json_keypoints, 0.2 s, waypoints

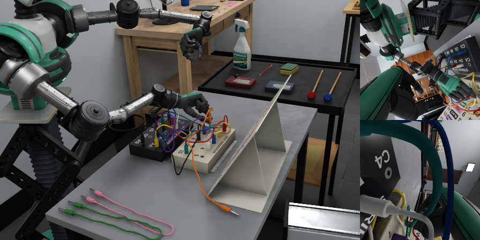R 602 36 885, 73 -36 -59, 48 87 7, 1, tips 15 36 124, 16 59 126, 6 45 63, -10 43 55, -22 42 51. L 563 202 1074, 26 -86 -43, 95 30 -1, 8, tips 15 -30 124, 15 -63 125, 6 -43 74, -10 -40 66, -22 -39 59. Base. Camera 580 -1249 1550, -6 89 -46, 100 3 -7
{"right": {"points": [515.0, 78.4, 955.8, 597.0, 26.4, 884.5, 607.4, 45.0, 886.0], "thumb": [15.3, 35.7, 123.6], "index": [15.7, 58.9, 125.5], "middle": [6.4, 45.3, 62.5], "ring": [-10.1, 43.3, 55.5], "little": [-21.7, 41.5, 50.6]}, "left": {"points": [530.9, 305.7, 1126.1, 576.1, 206.4, 1074.2, 549.0, 198.0, 1074.6], "thumb": [15.3, -29.9, 124.1], "index": [15.2, -63.3, 125.4], "middle": [6.3, -43.3, 74.1], "ring": [-9.9, -40.4, 65.8], "little": [-21.5, -38.8, 59.4]}, "base": [0.0, 0.0, 0.000]}

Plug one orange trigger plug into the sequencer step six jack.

{"right": {"points": [514.0, 78.2, 949.6, 596.2, 26.7, 878.1, 605.8, 44.2, 879.5], "thumb": [16.2, 47.8, 119.5], "index": [17.9, 45.0, 120.6], "middle": [6.3, 45.3, 62.4], "ring": [-10.2, 43.6, 55.3], "little": [-21.3, 41.5, 50.6]}, "left": {"points": [530.9, 305.7, 1126.2, 576.1, 206.4, 1074.2, 548.9, 197.9, 1074.6], "thumb": [15.1, -29.4, 124.5], "index": [15.2, -63.1, 125.9], "middle": [6.2, -43.4, 74.0], "ring": [-9.9, -40.3, 65.2], "little": [-21.0, -39.5, 58.8]}}
